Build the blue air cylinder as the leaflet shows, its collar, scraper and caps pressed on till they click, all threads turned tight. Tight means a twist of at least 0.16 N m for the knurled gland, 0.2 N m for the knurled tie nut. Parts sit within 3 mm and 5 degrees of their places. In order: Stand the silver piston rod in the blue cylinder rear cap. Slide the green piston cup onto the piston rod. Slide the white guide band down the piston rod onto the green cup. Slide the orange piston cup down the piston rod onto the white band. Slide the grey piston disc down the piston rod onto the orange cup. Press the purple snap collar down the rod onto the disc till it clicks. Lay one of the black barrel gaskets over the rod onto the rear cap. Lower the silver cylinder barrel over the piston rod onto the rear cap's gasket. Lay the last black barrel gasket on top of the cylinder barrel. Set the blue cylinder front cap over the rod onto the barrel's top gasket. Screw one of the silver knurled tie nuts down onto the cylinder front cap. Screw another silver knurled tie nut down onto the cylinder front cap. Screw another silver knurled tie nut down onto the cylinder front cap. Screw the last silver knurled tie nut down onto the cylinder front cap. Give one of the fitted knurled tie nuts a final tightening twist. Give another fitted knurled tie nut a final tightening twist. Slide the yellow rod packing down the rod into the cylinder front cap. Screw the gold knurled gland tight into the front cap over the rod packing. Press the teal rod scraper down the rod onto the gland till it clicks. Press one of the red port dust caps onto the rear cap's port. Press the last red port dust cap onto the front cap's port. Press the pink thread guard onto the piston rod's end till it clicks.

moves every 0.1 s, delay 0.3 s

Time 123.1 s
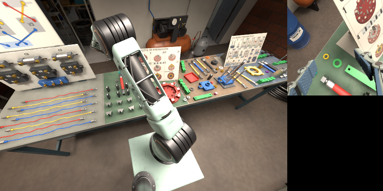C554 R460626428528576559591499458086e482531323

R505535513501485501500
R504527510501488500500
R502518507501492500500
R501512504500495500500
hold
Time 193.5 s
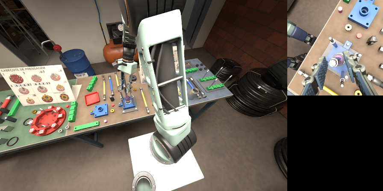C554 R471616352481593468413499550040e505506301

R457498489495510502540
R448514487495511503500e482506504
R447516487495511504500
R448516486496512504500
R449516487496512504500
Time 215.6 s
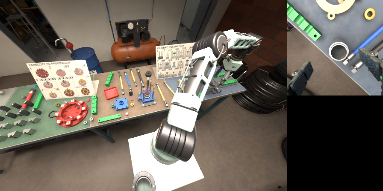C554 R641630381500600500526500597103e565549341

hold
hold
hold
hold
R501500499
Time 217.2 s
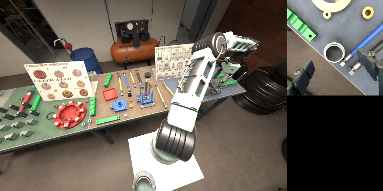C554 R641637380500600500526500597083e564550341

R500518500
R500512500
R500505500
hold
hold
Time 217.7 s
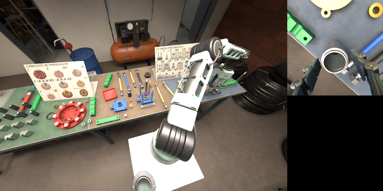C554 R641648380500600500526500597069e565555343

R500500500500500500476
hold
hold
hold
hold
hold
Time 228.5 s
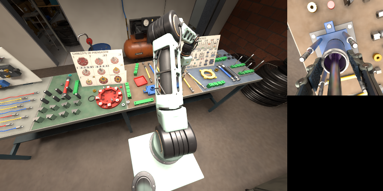C554 R573637403500600500475500597063e520535341

hold
R500489500
R500477500
R500463500
R500454500e498486489
R500448501e499486488
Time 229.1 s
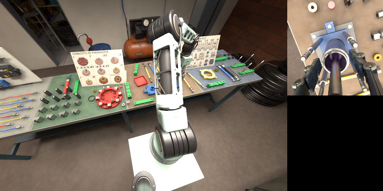C554 R573634403500600500475500597065e520533339

R497449500500500500538e501486488
R486457497e495484485
R473472494e486486484
R458490493e477487483
R451505490e472489482
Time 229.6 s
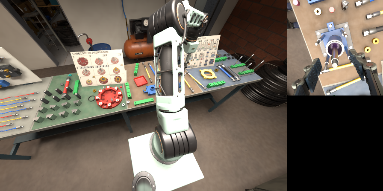C554 R572608403501600501475499597073e518524332

R448512489
R447512489
R447512490
R447512490
R447512489
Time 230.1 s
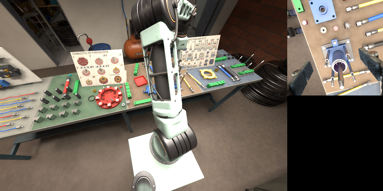C554 R548607398501600501475499597103e504518321

R448511489
R447512489e477500485
R448512490e477502487
R447512490e479503487
R447512489
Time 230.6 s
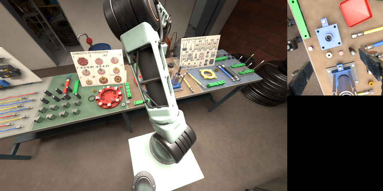C554 R519613392501600501475499597103e492516311

R448512489
R448512490500499500500
R447512490
R447512489
R447512489e479511491
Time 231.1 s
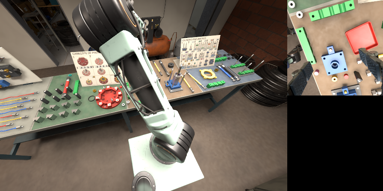C554 R490620386501600500475500597103e481518304

R448512490500500501500e478513492
R447512490e480514493
R446512490e481515494
R447512490e481516494
R448512490e481517495
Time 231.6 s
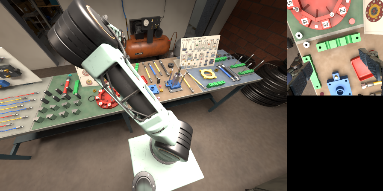C554 R461627380501600500474500597103e470524299

R447512489e481519496
R447512489e481521497
R448512490e482523498
R448513490e483524500
R448514489e484526502
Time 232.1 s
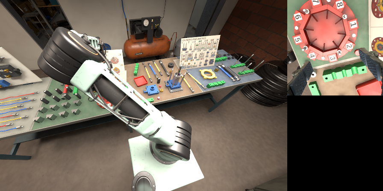C554 R432633374501600500474500597103e459535297

R448515489e484529504
R452516490e485531505
R457516491
R464515491
R472513493
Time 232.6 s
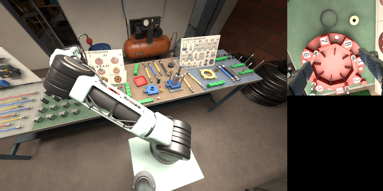C554 R404640368501600500474500597103e450550298

R482509496
R489506498
R495502499
hold
hold
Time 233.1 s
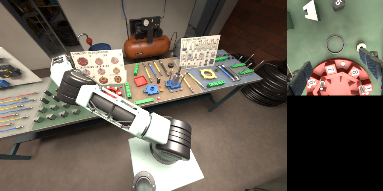C554 R389647364501600501474500597103e447562301

hold
R499509501499500501466
R498517502
R499522502
R499522501
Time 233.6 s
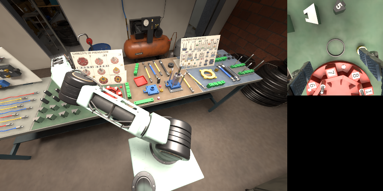C554 R388647364500600500474500597103e447562302

R500523500
R500523500
R500522500
R500520500
R500515500
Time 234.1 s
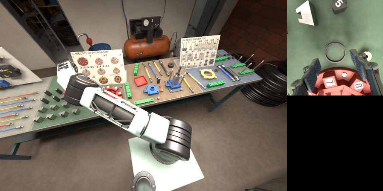C554 R387659365500600499474500597069e446569303

R500509500
R500505500
hold
R500500500
hold
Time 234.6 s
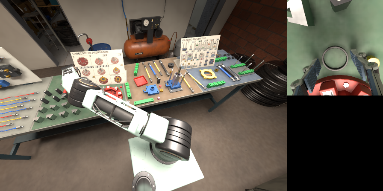C554 R387668365500600500474500597069e446573304

R500500500500500500481
hold
R500500500
hold
hold
hold
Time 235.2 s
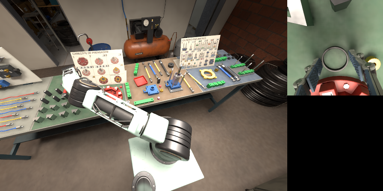C554 R387668365500600500474500597057e446573304

R500500500500500500490
hold
hold
hold
hold
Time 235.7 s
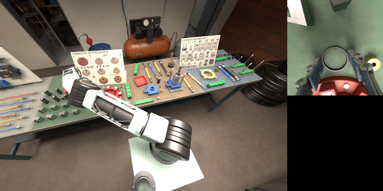C554 R387668365500600500474500597056e446573304

R500489500
R500476500
R500463500
R502455501
R512453503e505471491
R525458505
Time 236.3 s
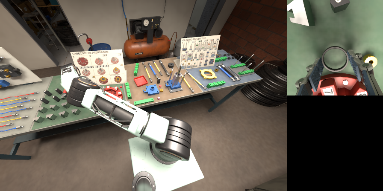C554 R387661365499600500474500597056e446567303

R539470508
R548481510
R552487511
R552487511
R551487511
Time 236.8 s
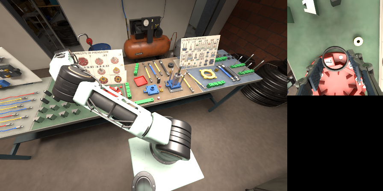C554 R400640368499600500474500597056e451548298

R552486511e515477498
R551486511
R552486511
R552487511
R551487512
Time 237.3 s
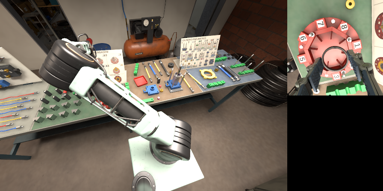C554 R429633374499600500474500597056e461533297

R552486511
R552486511500500499500
R552487511e517488506
R552487511e517490507
R551487511e519491509
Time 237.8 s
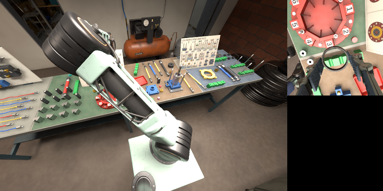C554 R457626380499600500474500597056e472523300

R552487512e519492510
R552487512e519493511
R551487511e519494511
R552486511e519495512
R551486511e519497513
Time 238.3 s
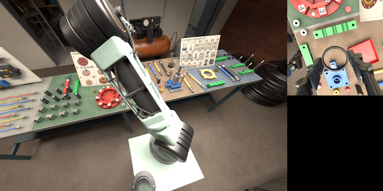C554 R485619386499600500474500597056e482518305

R551487511e519498514
R551487511e519500515
R552487512e520501517
R551489511e520503518
R552489511e521504519
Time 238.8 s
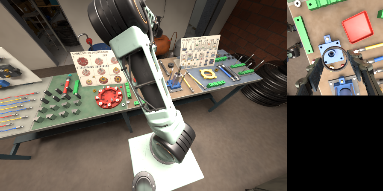C554 R513612392499600500474500597056e493516313

R552490511e522506519
R553491510e524507520
R552493510e525509520
R549493510e525510519
R545495509e524510518
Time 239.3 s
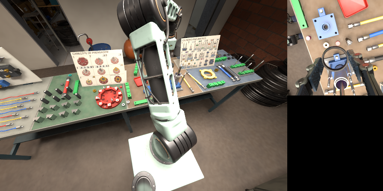C554 R542605398500600499474500597056e505519323

R538496507
R529498505
R520498503
R512499502
R506499501
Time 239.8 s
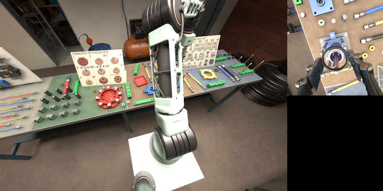C554 R566602403500600499474500597056e517524332

hold
hold
hold
R504507499
R507515497500500501500
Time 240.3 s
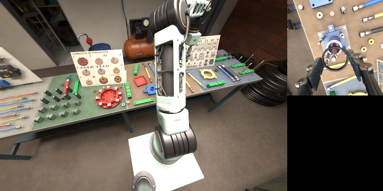C554 R570602404500600500474500597056e520525333

R506525498
R502533499
R500537500
R500536500
R500530500
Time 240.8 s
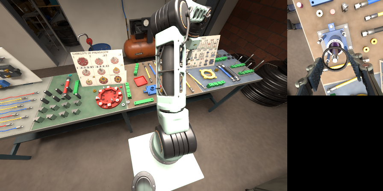C554 R572612403499600500474500597056e521527335

R500524500500500500500e497510507
R500517500
R499512500
R500509500
R500509500
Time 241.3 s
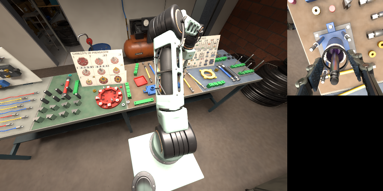C554 R572627403499600499474500597056e520532339

R500509500
R500507500
hold
R500501500
R500500500
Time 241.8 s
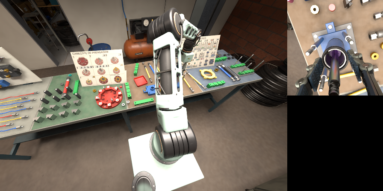C554 R572632403499600499474501597056e520533340

hold
R500500500500500500510
hold
hold
hold
hold
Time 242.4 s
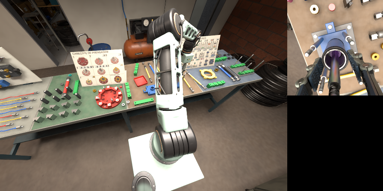C554 R572632403499600499474500597064e520534340

hold
R500488500
R500475500
R500461500
R499453501500500500540
R498447500500500500540
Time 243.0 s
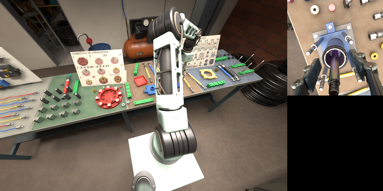C554 R572627403499600500474500597067e520531338

R493451498500500500540
R479482493499500500540e485490489
R464517490499500500540
R456535488500500500534
R457537487500500500500
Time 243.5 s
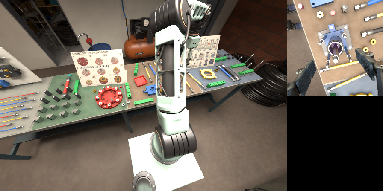C554 R568605402499600500474500597104e518524332

R458537486
R458537487
R457536487e474503493
R459535487
R461534488
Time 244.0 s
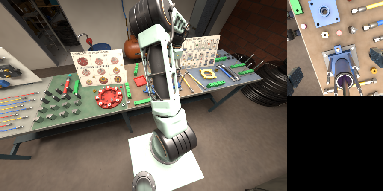C554 R545625395499600500474500597138e504522326

R464531489500500500500
R471525491
R477520493
R484514495
R490509497
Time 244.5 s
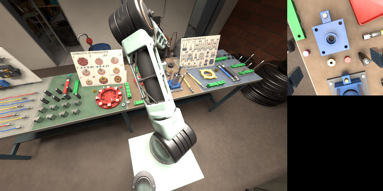C554 R525642389500600500474500597138e493524323

R495503499
hold
hold
hold
R500509499500500500469
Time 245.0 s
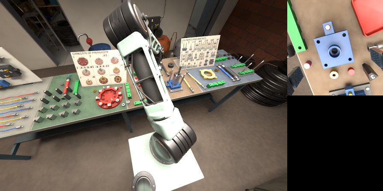C554 R520646387500600500474500597138e490525323

R500518499
R501524499
R500524499501500500500
R500523499
R500522499
R500522500
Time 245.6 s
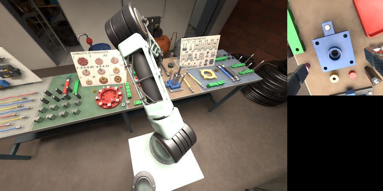C554 R520654387500600500474500597108e490529327

R500520500
R500515500e497510507
R500509500
R500504500
hold
